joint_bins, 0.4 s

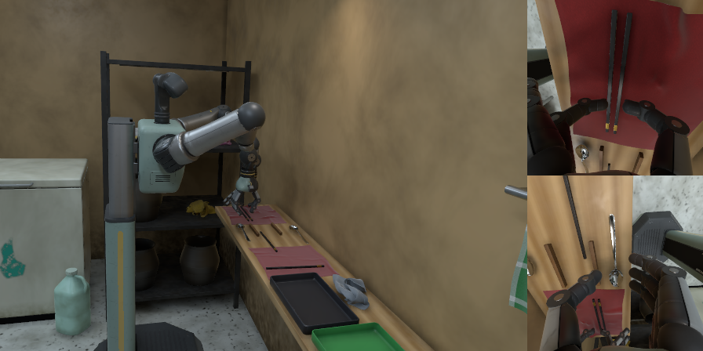R joints 128 35 -122 133 -63 17 3, 389 -155 113, -1 0 -100, -100 -2 1, 40, tips 0 -29 145, 23 28 147, 0 28 147, -23 28 147. L joints 110 25 -119 108 -66 17 -8, 465 119 39, -11 0 -99, 99 2 -11, 19, tips 0 19 129, 23 -102 129, 0 -17 130, -23 -102 130. Torso joints 706. Base. Camera -91 -1903 691, 29 93 -23, 96 -29 6

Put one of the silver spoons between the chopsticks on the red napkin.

128 128 128 128 128 128 128 81 128 128 128 128 128 128 128 128 128 128 128 128 147 164 127 163 119 122 124 49 128 129 128 128 128 128 128 126 128 128 128 128 128 128 128 128
